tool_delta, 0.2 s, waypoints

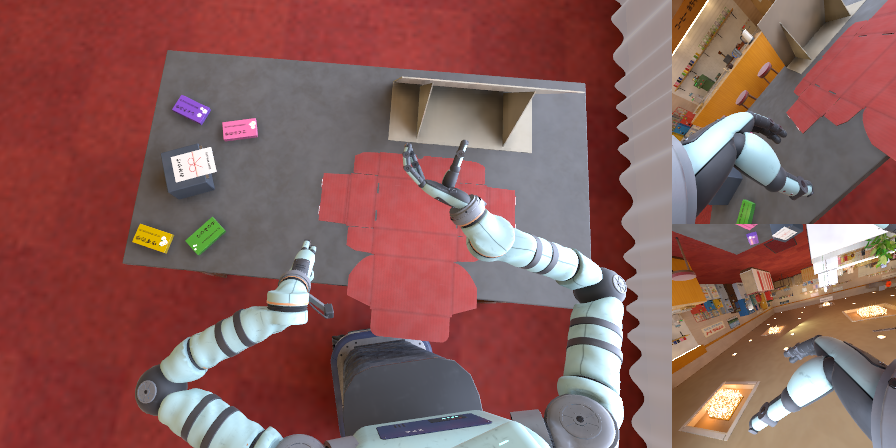R 170 679 287, -7 -47 88, -100 7 -4, 81, tips 13 -10 103, 18 89 104, 3 90 105. L -78 933 99, 0 100 0, -12 0 -99, 66, tips 13 0 104, 18 -79 105, 4 -79 105. Base. Camera 1886, -2 98 21, 100 2 0

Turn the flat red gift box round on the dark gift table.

R556457482527557548500t500500500m500500500 L500500500499500499499t500500500i500501500m500501500 B500500500
